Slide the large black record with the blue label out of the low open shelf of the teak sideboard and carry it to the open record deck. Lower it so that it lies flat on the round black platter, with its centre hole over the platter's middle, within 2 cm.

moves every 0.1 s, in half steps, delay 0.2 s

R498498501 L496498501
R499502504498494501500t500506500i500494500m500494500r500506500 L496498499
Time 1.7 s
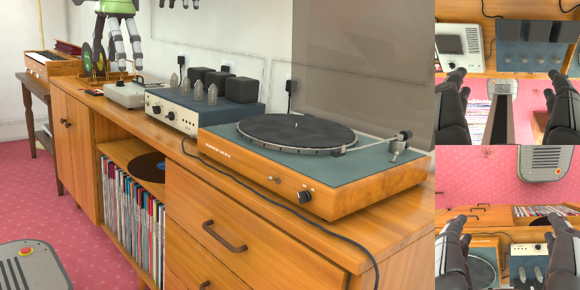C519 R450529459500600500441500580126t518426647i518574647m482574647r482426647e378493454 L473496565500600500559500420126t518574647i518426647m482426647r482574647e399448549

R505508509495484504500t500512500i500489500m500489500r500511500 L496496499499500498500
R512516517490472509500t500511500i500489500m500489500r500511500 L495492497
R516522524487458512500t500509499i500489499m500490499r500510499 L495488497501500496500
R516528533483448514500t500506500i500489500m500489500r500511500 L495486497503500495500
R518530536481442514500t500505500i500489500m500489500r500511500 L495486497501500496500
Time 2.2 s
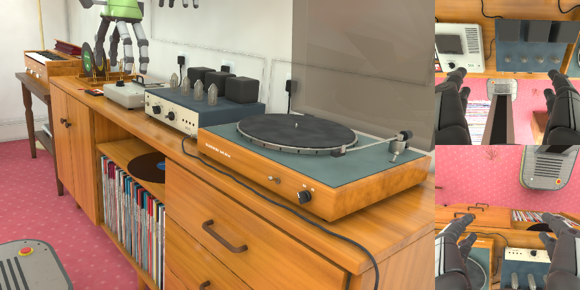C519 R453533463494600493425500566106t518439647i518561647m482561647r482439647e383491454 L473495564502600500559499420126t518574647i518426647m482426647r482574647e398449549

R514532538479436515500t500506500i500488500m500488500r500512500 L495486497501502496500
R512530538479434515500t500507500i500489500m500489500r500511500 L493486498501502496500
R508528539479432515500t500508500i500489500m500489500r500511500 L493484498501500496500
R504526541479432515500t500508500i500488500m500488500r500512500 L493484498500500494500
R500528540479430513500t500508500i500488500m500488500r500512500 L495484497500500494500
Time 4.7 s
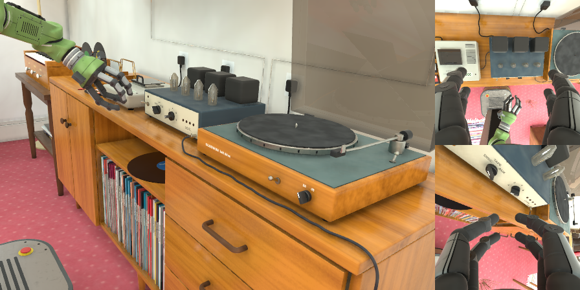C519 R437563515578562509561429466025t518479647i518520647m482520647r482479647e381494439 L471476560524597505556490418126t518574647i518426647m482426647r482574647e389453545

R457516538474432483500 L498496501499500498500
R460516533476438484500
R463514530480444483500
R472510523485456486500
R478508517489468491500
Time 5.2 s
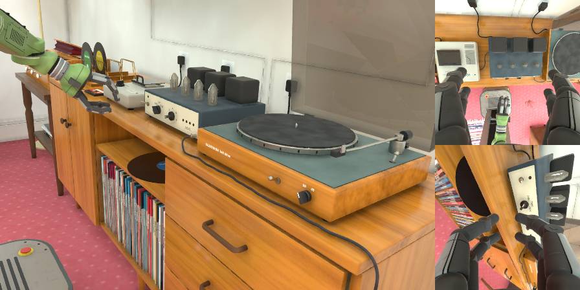C519 R426568526572557541553418520025t518479647i518520647m482520647r482479647e384494433 L471475560525597504556489418126t518574647i518426647m482426647r482574647e389453545

R487504510492480496500
R495500504497492499500
hold
hold
R497500499
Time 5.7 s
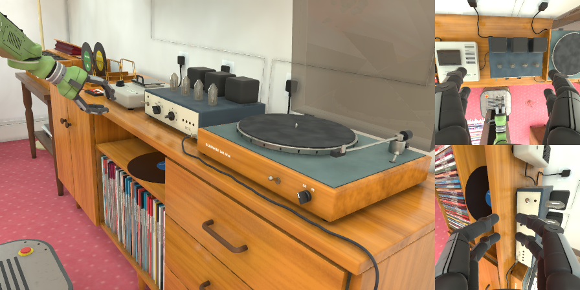C519 R423569528567556549546417533025t518479647i518520647m482520647r482479647e384493432 L471475560525597504556489418126t518574647i518426647m482426647r482574647e389453545

hold
L494498500
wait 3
R498502501 L496500499
R498510501e500512500 L496510499e500512500
R497522499e500524500 L498522501e502524499
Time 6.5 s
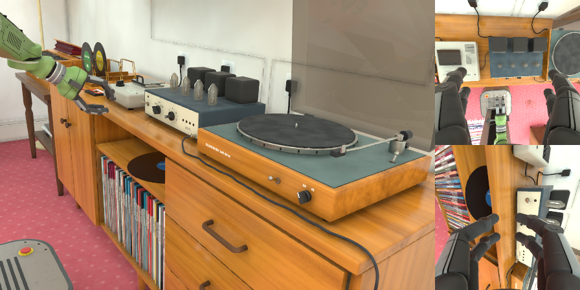C519 R423569528567556549546417533025t518479647i518520647m482520647r482479647e384494432 L471475560525597504556489418126t518574647i518426647m482426647r482574647e389453545

R498532501e500534500 L498532501e502534499
R498542501e499540503 L498540501e500540500
R498552501e499546504 L496552499e497550499
R498550501e499546503 L496550499e500550500
R498542501e500544500 L498542501e502544499
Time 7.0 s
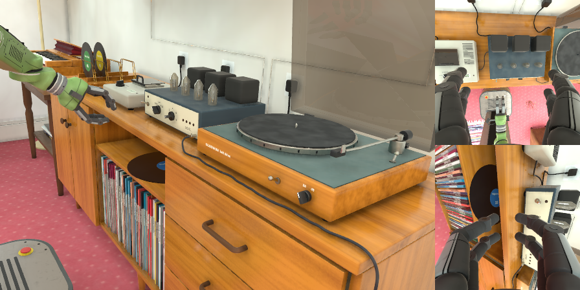C519 R423580528567556549546417533025t518479647i518520647m482520647r482479647e384503433 L471486560525597504556489418126t518574647i518426647m482426647r482574647e389463545

R497540499e500544500 L498540501e502542499
R498542501e500544500 L496540499e500544500
R498542501e500544500 L496540499e500544500
R498540501e500544500 L498540501e502542499
R498544501e500544500 L498544501e500544500
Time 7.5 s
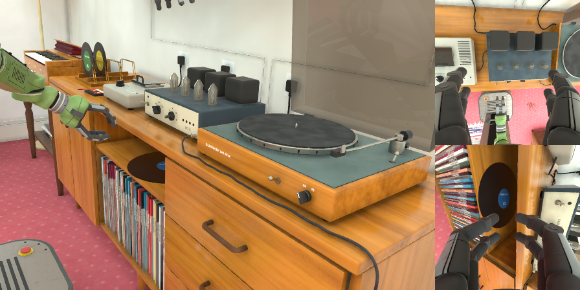C519 R423592528567556549546417533025t518479647i518520647m482520647r482479647e384515433 L470498560525597504556489418126t518574647i518426647m482426647r482574647e389475545

R498544501e500544500 L498542501e500544500
R498542501e500544500 L496542499e500544500
R497542499e500544500 L496542499e500544500
R497540499e500542500 L498540501e502542499
R498538501e500542500 L498538501e502540499
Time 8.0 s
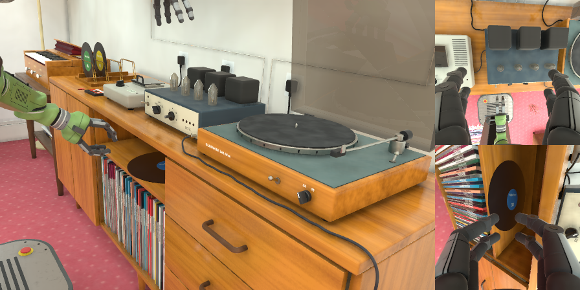C519 R423604528567556549546417533025t518479647i518520647m482520647r482479647e384527433 L470510560525597504556489418126t518574647i518426647m482426647r482574647e389487545

R498540501e500542500 L498538501e500540500
R500536500e499540498 L496536499e500540500
R498526501e499536496 L496526499e502532499
R498514501e499522498 L498514501e502518499
R497506499 L498504501
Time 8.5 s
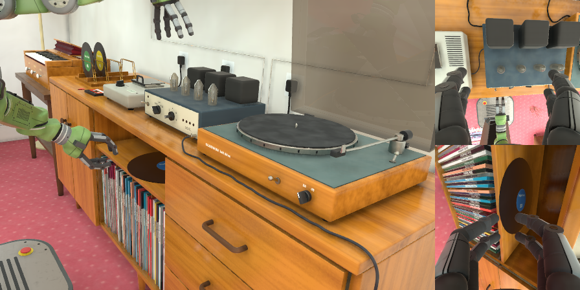C519 R423614528567556549546417533025t518479647i518520647m482520647r482479647e384538432 L470520560525597504556489418126t518574647i518426647m482426647r482574647e389498545

hold
hold
hold
R514516510
R527534521
R538546528499500498500
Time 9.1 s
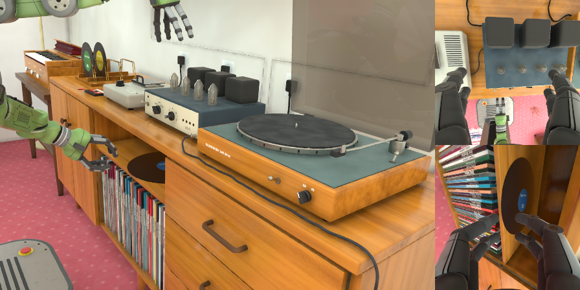C519 R423615529567556549546417533025t518479647i518520647m482520647r482479647e383540433 L470521560525597504556489418126t518574647i518426647m482426647r482574647e389498545

R541550531
R541550531500498500500
R538546528
R530534522
R519522515
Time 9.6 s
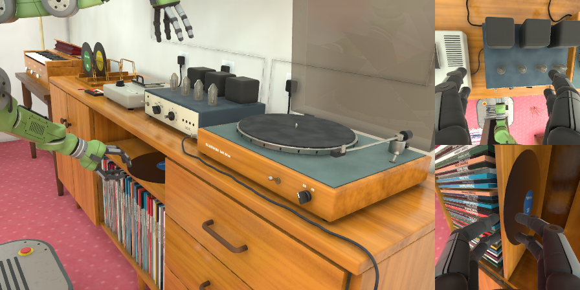C519 R434628536567556549545417533025t518479647i518520647m482520647r482479647e381546447 L471521560525597504556489418126t518574647i518426647m482426647r482574647e389498545

R508512506
R501504502
hold
hold
hold
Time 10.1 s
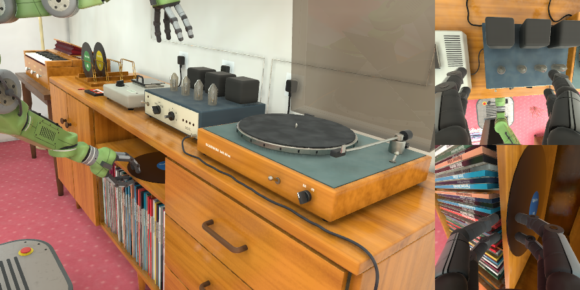C519 R438632539567556549545417533025t518479647i518520647m482520647r482479647e382547452 L470521560525597504556489418126t518574647i518426647m482426647r482574647e389498545

hold
hold
R497498499
hold
R498498501
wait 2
R500510500
R497520499501500497500
R495514497
R489506493
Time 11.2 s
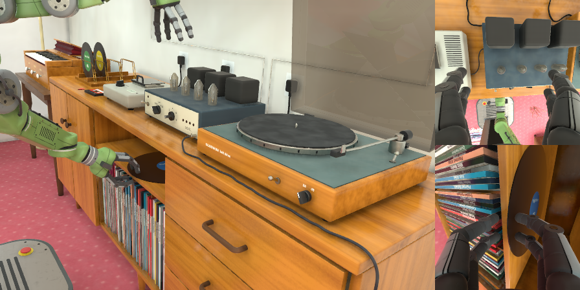C519 R438634539567556549545417533025t518479647i518520647m482520647r482479647e382548453 L470521560525597504556489418126t518574647i518426647m482426647r482574647e389498545

R486502490m500498499
R481502485m500496499
R481500485i500496499
R483500486i500495499m500495499
R489494493
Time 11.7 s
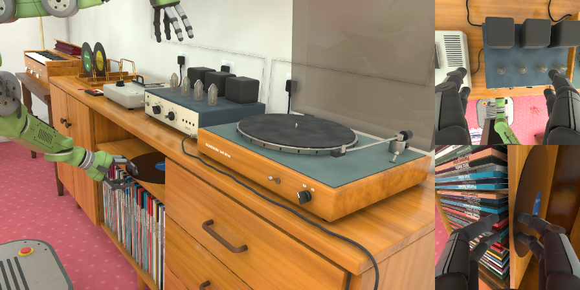C519 R435635537568555550544416532029t518479647i518524647m482523647r482479647e382548450 L470521560525597504556489418126t518574647i518426647m482426647r482574647e389498545

R497488497i500495499
R502490499507500489500i500496498m500496499
R505494503516500478500i500499500m500499500
R504498505519500473500i500502500m500501500
R504500507521500473500
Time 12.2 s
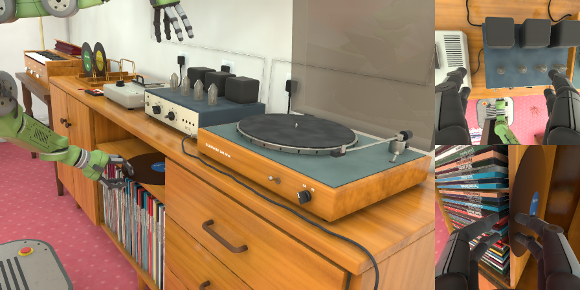C519 R434633536570549551539413530023t518479647i518518646m482519646r482479647e382550449 L470521560525597504556489418126t518574647i518426647m482426647r482574647e389498545

R506500506521500473500m500502500
R504498505519500473500
R499498504512500484500e503508543
R499498503
hold
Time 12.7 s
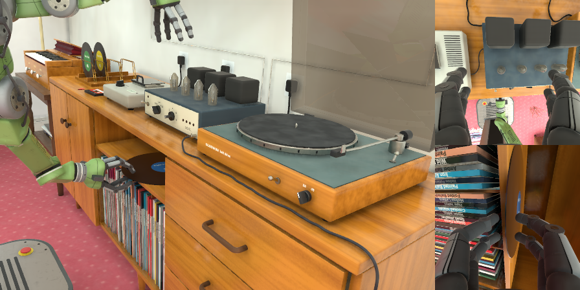C519 R436632538579521558517402513026t518479647i518521646m482520646r482479647e383553462 L471521560525597504556489418126t518574647i518426647m482426647r482574647e389499545

hold
Rt500503500i500498500m500498500r500503500
Rt500505500i500496500m500496500r500506500
Rt500505500i500496500m500496500
Rt500505500i500496500m500496500r500506500
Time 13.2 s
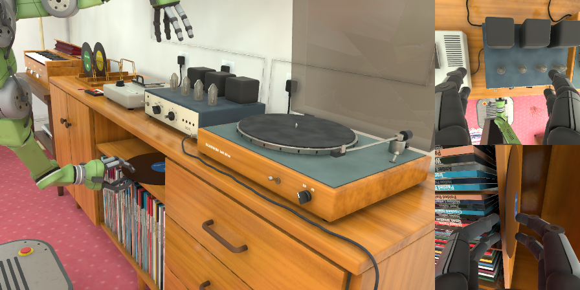C519 R436632538579521558517402512023t518481647i518520646m482520646r482480647e383553462 L470521560525597504556489418126t518574647i518426647m482426647r482574647e389499545

Rt500505500i500496500m500496500r500506500
Rt500505500i500496500m500496500r500506500
Rt500505500i500496500m500496500r500506500
Rt500505500i500496500m500496500r500506500
Rt500505500i500496500m500495500r500506499
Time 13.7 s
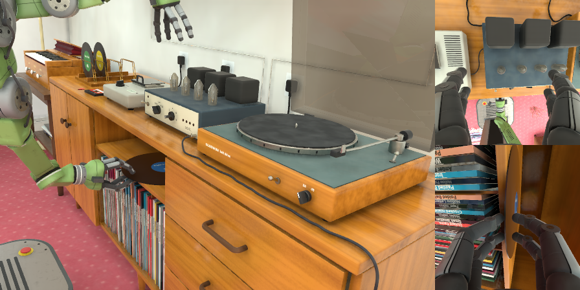C519 R436632538579521558517402512009t518489647i518514646m482514646r482489647e383553462 L470521560525597504556489418126t518574647i518426647m482426647r482574647e389499545

Rt500505500i500496500m500495500
Ri500495500m500495500r500501499
Rt500501500i500495500m500501500
Rt500510495i500487494m500487494r500515493
Rt500520488i500475485m500474485r500529483
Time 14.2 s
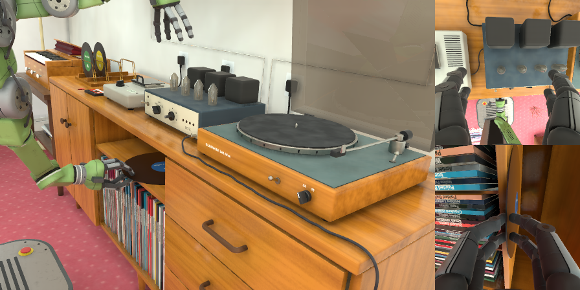C519 R436632538579521558517402512000t518494648i518509647m482509647r482493647e383553462 L470521560525597504556489418126t518574647i518426647m482426647r482574647e389499545

Rt500527482i500466476m500465476r500537474
Rm500466477
Rt500525484
Rr500535475
hold
R498498501500498500500
R496492499503494497500
R491484499504490492500
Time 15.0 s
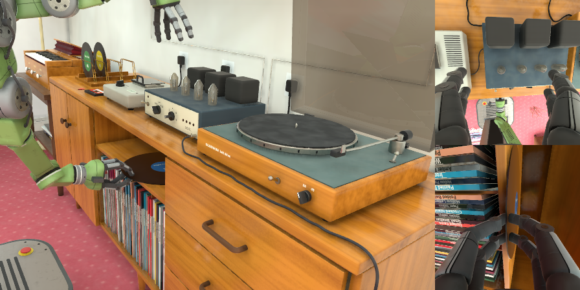C519 R436632538579520558516402512000t518496646i518507646m482507645r482496646e383553462 L470521560525597504556489418126t518574647i518426647m482426647r482574647e389499545

R487478500505484490500
R484474501509478489500
R479470498513474488500
R474468498515472487500
R470468497515468487500
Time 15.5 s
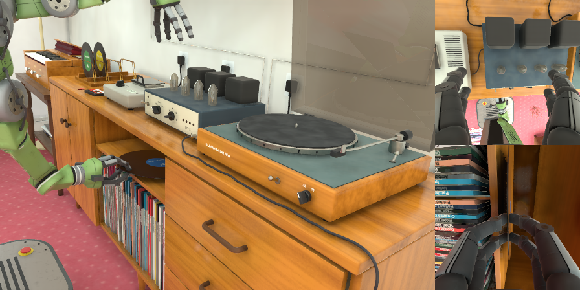C519 R432626538570509571506400507000t518496646i518507646m482507645r482496646e383554455 L470521560525597504556489418126t518574647i518426647m482426647r482574647e389499545

R466466498515466489500
R463468495515466489500i500466477r500533477
R459468496516466491500
R456472495517464493500
R456472493515462493500i500465475m500465476
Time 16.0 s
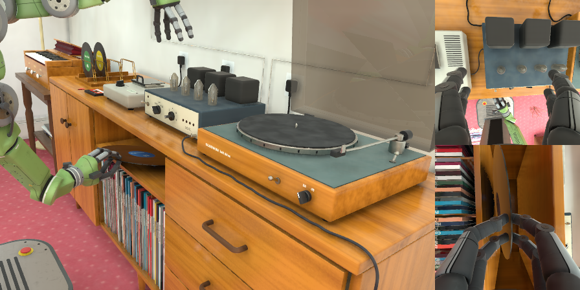C519 R423618538546493589497400494000t518497645i518508646m482508646r482497645e380554448 L471521560525597504556489418126t518574647i518426647m482426647r482574647e389499545

R453472491515462495500
R451474490514464498500
R450476488512462498500
R449476484512462498500
R448476483511462501500
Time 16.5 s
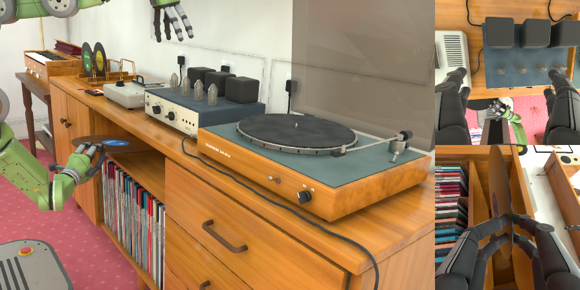C519 R409611535513482597499402482000t518497645i518509646m482508646r482497645e377554448 L471521560525597504556489418126t518574647i518426647m482426647r482574647e389499545

R448476481509462501500t500523486m500464475r500532478
R449476476507462502500
R450472474508460504500
R454468473508460504500
R462460472507462502500
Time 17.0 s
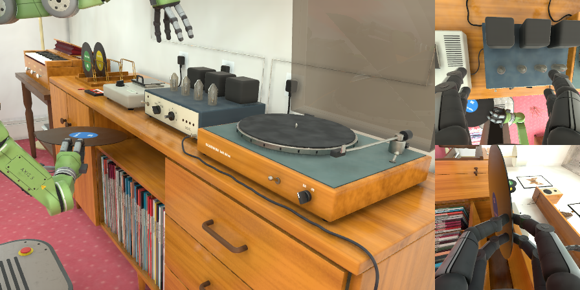C519 R394605529480476595509403478000t518497645i518509646m482508646r482497645e374554448 L471521560525597504556489418126t518574647i518426647m482426647r482574647e389499545

R475444474507462502500
R493428479507462502500t500522486i500464474r500532479
R519414488510470499500
R544406499514480498500
R559406509514488498500
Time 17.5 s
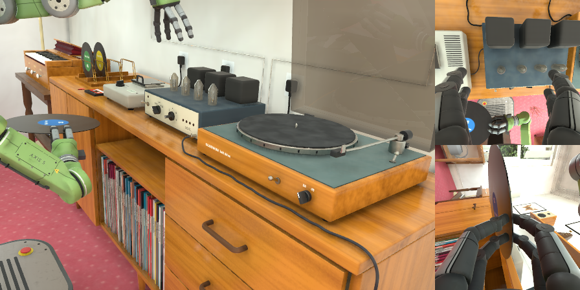C519 R390590522451473583518404479000t518497645i518508646m482508646r482497645e370553449 L470521560525597504556489418126t518574647i518426647m482426647r482574647e389499545

R567410515514496498500
R573414513515502500500
R575418506513504500500
R576422495510508499500
R577428484508514500500
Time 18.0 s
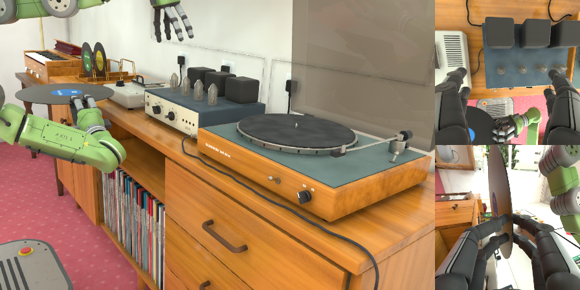C519 R409566525447466578517406470000t518497645i518508646m482508646r482497645e377553452 L471521560525597504556489418126t518574647i518426647m482426647r482574647e389499545

R578432474506518500500
R579436465504520501500
R579442457502522499500
R579446450502524499500
R577454445500526500500t500522487i500463473m500463474r500531480
